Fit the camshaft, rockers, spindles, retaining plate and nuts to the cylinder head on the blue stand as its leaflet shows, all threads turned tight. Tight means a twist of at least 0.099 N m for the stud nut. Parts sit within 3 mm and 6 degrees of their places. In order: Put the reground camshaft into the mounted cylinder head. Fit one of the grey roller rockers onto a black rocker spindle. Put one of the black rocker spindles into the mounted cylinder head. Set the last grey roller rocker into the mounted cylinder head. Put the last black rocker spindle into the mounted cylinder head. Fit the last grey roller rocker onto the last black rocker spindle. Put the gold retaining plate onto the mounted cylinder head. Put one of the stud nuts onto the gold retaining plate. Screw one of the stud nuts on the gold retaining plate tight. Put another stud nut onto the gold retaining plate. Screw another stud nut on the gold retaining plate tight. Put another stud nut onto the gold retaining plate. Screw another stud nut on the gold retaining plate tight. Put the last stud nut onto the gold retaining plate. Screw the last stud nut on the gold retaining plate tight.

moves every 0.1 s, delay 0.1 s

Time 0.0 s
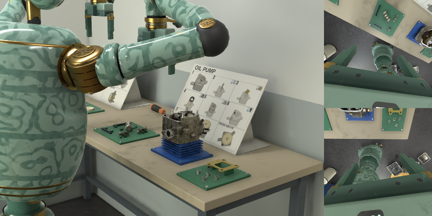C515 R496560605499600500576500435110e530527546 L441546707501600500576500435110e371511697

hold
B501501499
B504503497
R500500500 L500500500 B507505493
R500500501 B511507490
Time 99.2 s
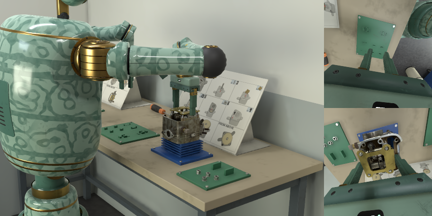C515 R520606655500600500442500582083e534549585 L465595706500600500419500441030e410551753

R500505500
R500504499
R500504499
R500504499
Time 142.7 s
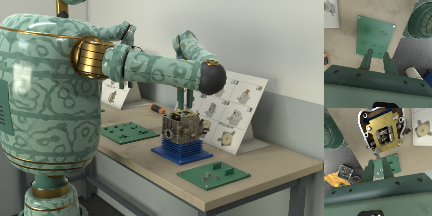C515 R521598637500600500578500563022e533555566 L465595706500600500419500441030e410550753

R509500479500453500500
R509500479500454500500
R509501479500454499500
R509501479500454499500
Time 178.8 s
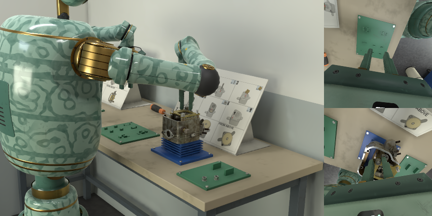C515 R523606665500600500596500472021e531564595 L465595706500600500419500441030e410551753

R500499500500477500500
R500499500500464500500
R500499499500455500500
R500499500500452500500
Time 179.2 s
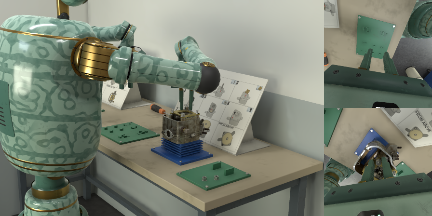C515 R523606665500600500599500515021e532560595 L465595706500600500419500441030e410551753

R500499500500450499500e501491499
R500499500500450499500
R499500500500450500500
R499499500500451500500
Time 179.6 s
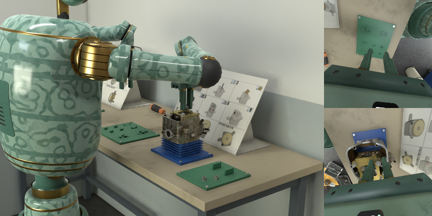C515 R523606665500600500561500579021e533555595 L465595706500600500419500441030e410551753

R500499499500451500500
R500499499500450500500
R500499500500450500500
R499499500500451500500
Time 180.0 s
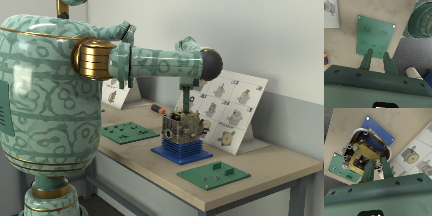C515 R523606665500600500490500599021e533550595 L465595706500600500419500441030e410551753

R499500500500451500500
R500500499500450499500
R500499499500450499500
R500499500500451500500
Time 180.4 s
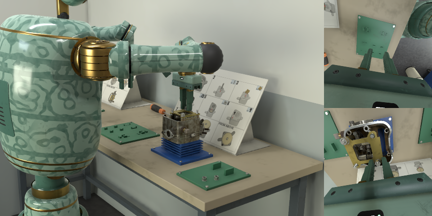C515 R523606665500600500424500565021e533545595 L465595706500600500419500441030e410551753

R499499500500451500500
R499499500500450500500
R500499500500450500500
R500500500500451500500
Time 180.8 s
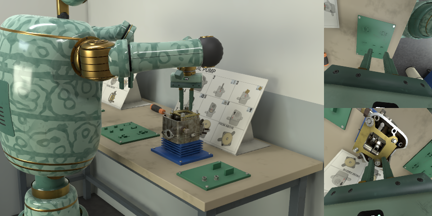C515 R523606665500600500400500495021e533541595 L465595706500600500419500441030e410551753

R499500499500453500500
R499499499500462500500
R500499500500473500500
R500499500500487500500
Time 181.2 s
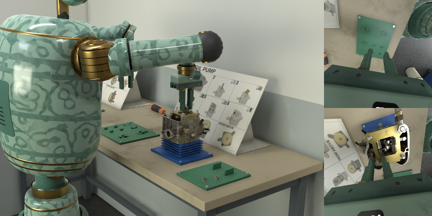C515 R523606665500600500423500436021e533538595 L465595706500600500419500441030e410551753

R500500500500496500500
hold
R499500499500500500479
R499499499
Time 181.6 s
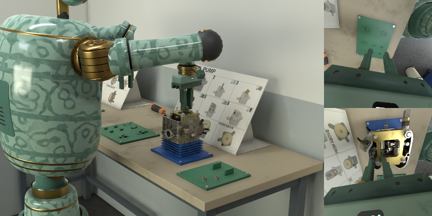C515 R523606665500600500428500430021e533538595 L465595706500600500419500441030e410551753

hold
hold
R499499499499503500500
R499499499500513500500
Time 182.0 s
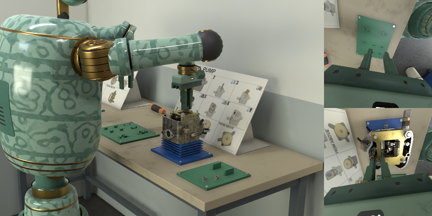C515 R523606666500600500427500432015e533538596 L465595707500600500419500441030e410551753

R499499499500525500500
R499499499500538500500
R499499499500547501500
R499499499500551501500
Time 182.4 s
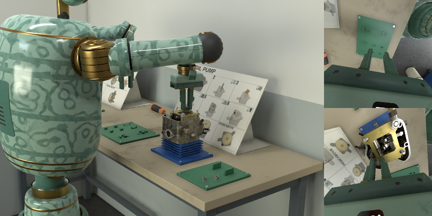C515 R523606666500600500402500479015e533541595 L465595707500600500419500441030e410551753

R499499499500552500500e501513499
R499499499500553500500
R499499499500554500500
R498499499501553500500
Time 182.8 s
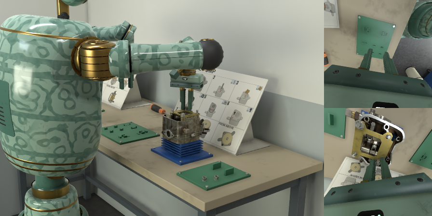C515 R523606665500600500423501563015e533546595 L465595707500600500419500441030e410551753

R498499499501552501500
R498499499500553501500
R498499499500553501500
R498499499500552501500
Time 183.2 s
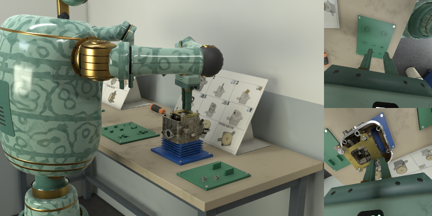C515 R523606665500600500481500598015e533550594 L465595707500600500419500441030e410551753

R498499499500552501500
R498499500500552501500
R498499500500552500500
R498499500501552500500
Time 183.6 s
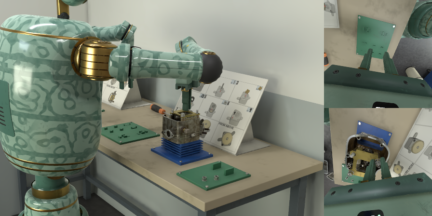C515 R523606665500600499558500582015e533555595 L465595706500600500419500441030e410551753

R498499500501549501500
R498499500501540501500
R498499500500530501500
R498499500500522500500
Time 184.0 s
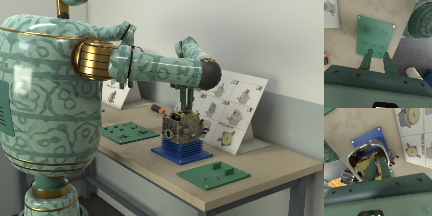C515 R523606665500600500594500533015e532560595 L465595706500600500419500441030e410551753

R498499500500516500500
R499499499500508501500
R499499499500503501500
hold
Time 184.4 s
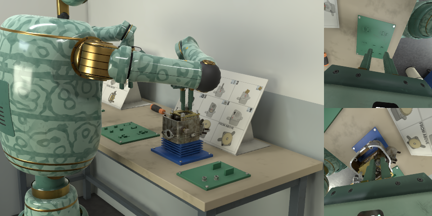C515 R523606666500600500598500519015e532561595 L465595707500600500419500441030e410551753

hold
R499499499500505500500
R499499499500511500500
R499499499500513500500
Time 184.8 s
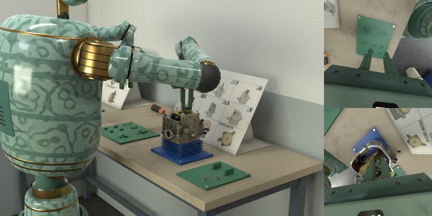C515 R523606665500600500599500510015e532561595 L465595707500600500419500441030e410551753

R498499499500512500500
R498499500500508500500
hold
hold
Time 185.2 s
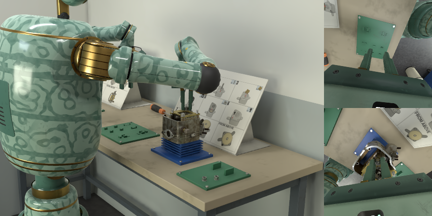C515 R523606665500600500600500499015e532562595 L465595706500600500419500441030e410551753

R499499499500503501500
R499499499500506501500
R499499500500507500500
R499499500500507500500
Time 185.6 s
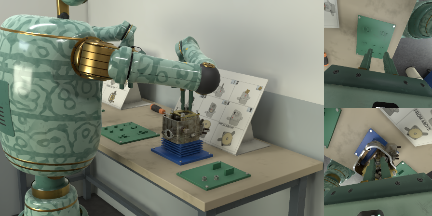C515 R523606665500600500600500492015e532563595 L465595706500600500419500441030e410551753

hold
hold
R499499500500503500500
R498499500500506500500
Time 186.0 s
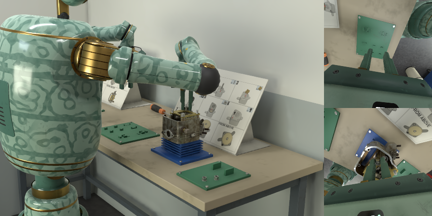C515 R523606665500600500599500487015e532563595 L465595706500600500419500441030e410551753

R498499499500506500500
R498499499500505500500
R498499499500504501500
hold
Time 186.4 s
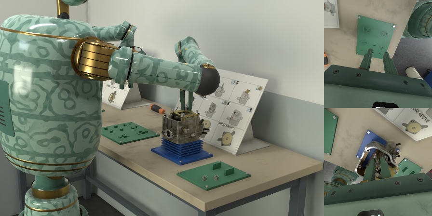C515 R523606665500600500598500480015e532564595 L465595707500600500419500441030e410551753

hold
R499499500500500500500
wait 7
R499499500500500500510
R499499500500500500506
hold
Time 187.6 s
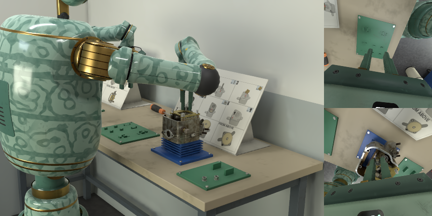C515 R523606665500600500598500480024e531564595 L465595706500600500419500441030e410551753

hold
R500500499500498500500
R500499499500492500500
R499499500500484500500
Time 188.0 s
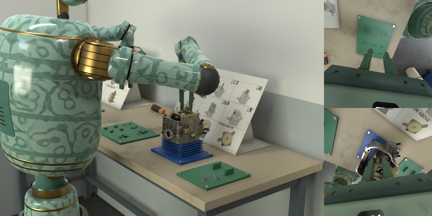C515 R523606665500600500598500482021e532563595 L465595706500600500419500441030e410551753

R499498500500477500500
R500498500500474500500
R499499499500478500500
R499499499500484500479
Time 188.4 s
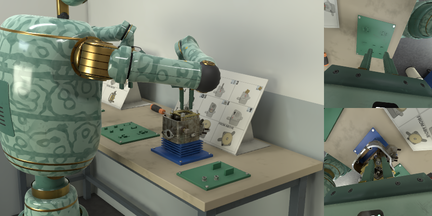C515 R523606666500600500599500517021e532560595 L465595706500600500419500441030e410551753

R500498500500492500500
R500499500
hold
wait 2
R499499500500506500500
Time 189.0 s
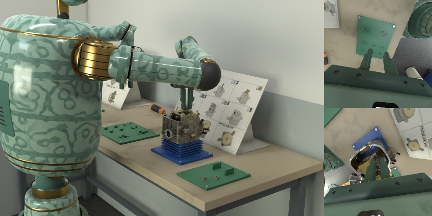C515 R523606665500600500596500527012e532560595 L465595706500600500419500441030e410551753

R499499500500512500500
R499499500500514501500
R499499499500514501500
R499499499501509500500
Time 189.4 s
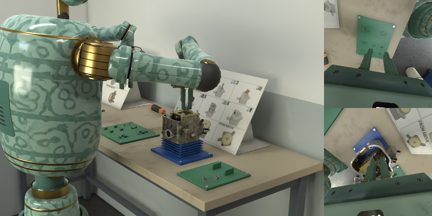C515 R523606666499600500599501512012e532561595 L465595706500600500419500441030e410551753

R499499500500499500500
hold
hold
hold
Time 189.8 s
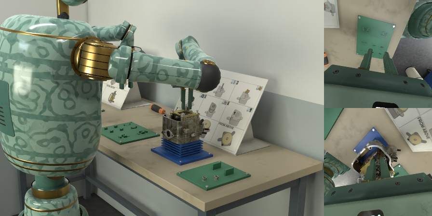C515 R523606665499600500599501510012e532561595 L465595706500600500419500441030e410551753

hold
R499499499500505500500
R499499499500510500500
R499499500500512500500
R499499500500511500500
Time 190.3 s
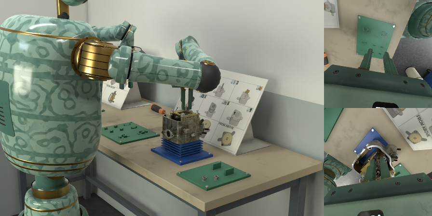C515 R523605666500600500600500500013e532561595 L465595706500600500419500441030e410551753

R499499500500507500500
hold
hold
R499499499500501500510
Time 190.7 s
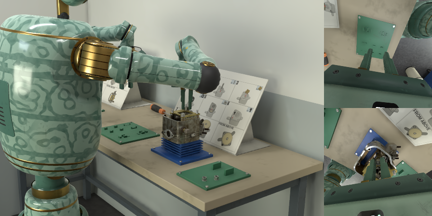C515 R523605666500600500600500494013e532562595 L465595706500600500419500441030e410551753

R499499499500501500509
hold
R500500500
R500498500
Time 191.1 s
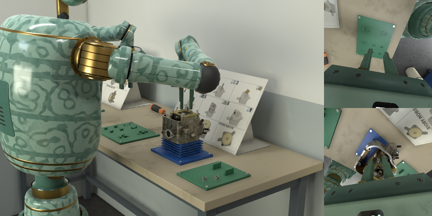C515 R523605665500600500600500493022e532562595 L465595706500600500419500441030e410551753

R500488499500499500500
R500479497500497500500
R501482488500488500500
R503490479500476500500
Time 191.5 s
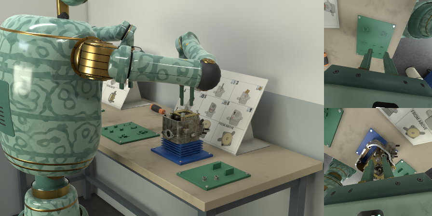C515 R523600664500600500600500498022e533557593 L465595707500600500419500441030e410551753

R505496468500464500500
R506499460500456500500
R506500457500452500500
R506501456500451500500
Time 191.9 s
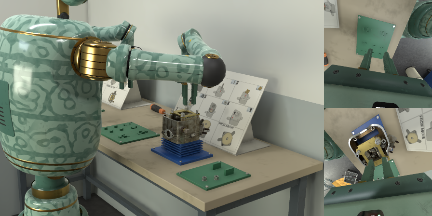C515 R526598647500600500580500561022e534553576 L465595706500600500419500441030e410551753

R506501456500451500500
R506502456499452500500
R506504456499451499500
R506508457500452499500
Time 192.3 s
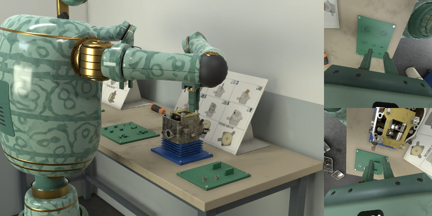C515 R528599630500600500526500596022e530549556 L465595706500600500419500441030e410551753

R506517458500454500500
R506528459499456500500
R505538461499459500500
R505544462500460499500
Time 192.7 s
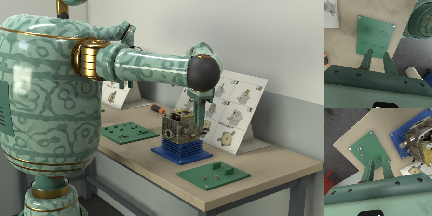C515 R531609612499600500459499591022e522550539 L465595706500600500419500441030e410551753

R504544464500463499500
R504540468500467500500
R503532475500474500500
R502521483500482499500
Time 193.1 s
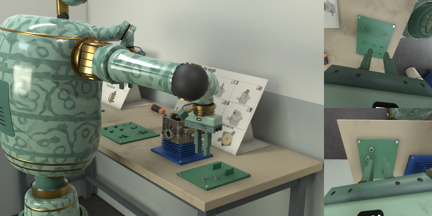C515 R532628597499600500418499557022e515553530 L465595706501600500419500441030e410551753

R501511491500490499500
hold
hold
hold
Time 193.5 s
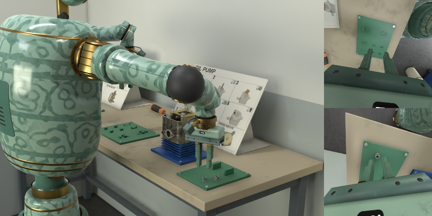C515 R533632594500600500411500546022e514553529 L465595706500600500419500441030e410551753

hold
hold
R500499501
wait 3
R500508500500501500500
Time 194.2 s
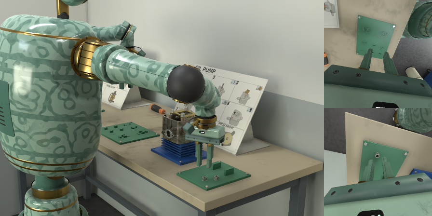C515 R533632594500600500411500546022e514553529 L465595706500600500419500441030e410551753

R500516499500502500500
R500519499500502500500
R500518500
R500515500500501500500
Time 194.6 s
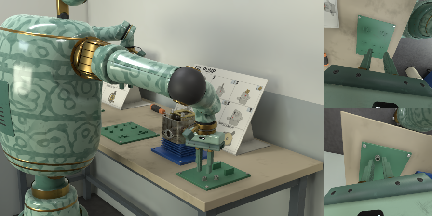C515 R533639594500600500412500548022e516555531 L465595706500600500419500441030e410551753

R500511499
R500506499
R499502500
hold
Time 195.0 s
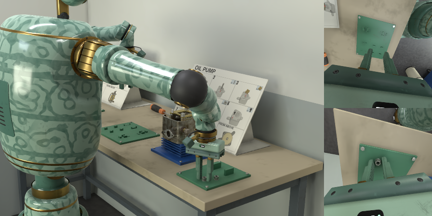C515 R533643594500600500413499549022e516556532 L465595706500600500419500441030e410551753

R500499500500500500478
R500499500
hold
hold
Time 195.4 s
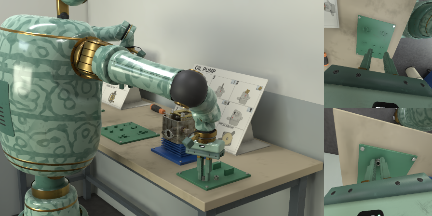C515 R533643594499600500413499549012e516556532 L465595706500600500419500441030e410551753

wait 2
R500488500500499500500
R499476502500496500500
R497469507500483500500
R495464513499468500500
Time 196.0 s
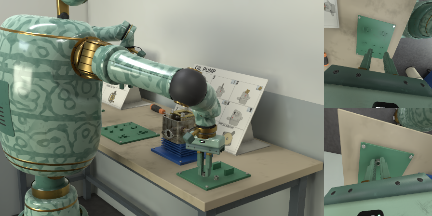C515 R533636594500600500410499543012e515554530 L465595706500600500419500441030e410551753

R493460517499459500500
R492459519500455500500
R492458520500453500500e509488510
R492458520499453500500e512485515
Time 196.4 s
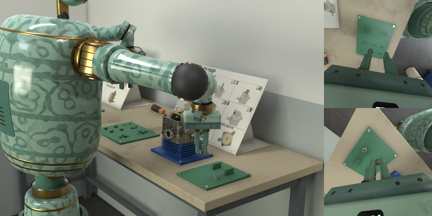C515 R530616603500600501404500473012e518550533 L465595706500600500419500441030e410551753

R492460522499453500500e513487517
R491464524500453501500e513488519
R489471528500453501500
R487478533500454500500
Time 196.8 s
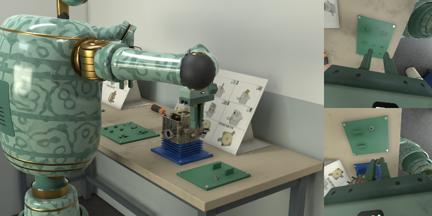C515 R526601614499600500446500416012e524544542 L465595706500600500419500441030e410550753

R485487539500454500500
R483494544500453500500
R482498545500453500500
R482499545501454500500
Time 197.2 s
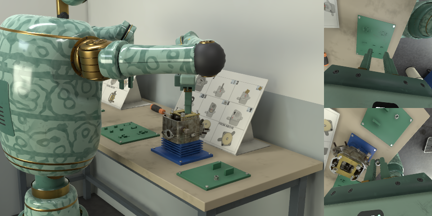C515 R520597630499600500506500400012e532540562 L465595706500600500419500441030e410551753

R482500546501455500500
R482500544501456500500
R485499538501462500500
R489500529501472500500
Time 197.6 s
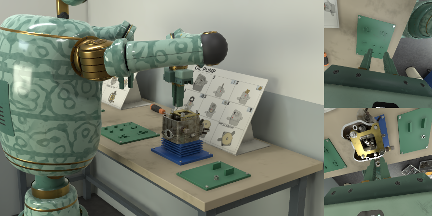C515 R512597652499600500572500430012e534536583 L465595707500600500419500441030e410550753

R493506517501483500500
R496510507501492500500
R499507502
R500502500
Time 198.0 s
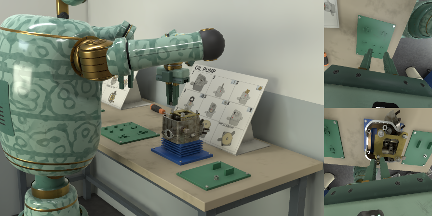C515 R510600656499600500582501443012e534537589 L465595706500600500419500441030e410551753

R500500500500500500500
hold
R500500499
R500502499
R500504499
